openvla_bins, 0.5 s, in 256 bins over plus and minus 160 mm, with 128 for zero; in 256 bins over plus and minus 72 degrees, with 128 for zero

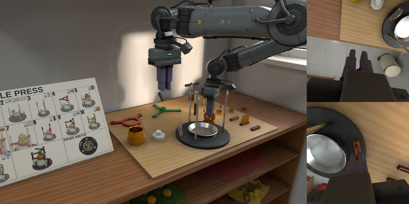R 257 49 1068, -5 97 25, 48 -19 86, 2. L 36 -52 763, 0 94 35, 86 -18 48, 13. Base. Camera 505, -1 -93 -36

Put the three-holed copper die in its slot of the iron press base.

126 136 127 139 130 123 0 128 128 128 128 128 128 34 128 128 128
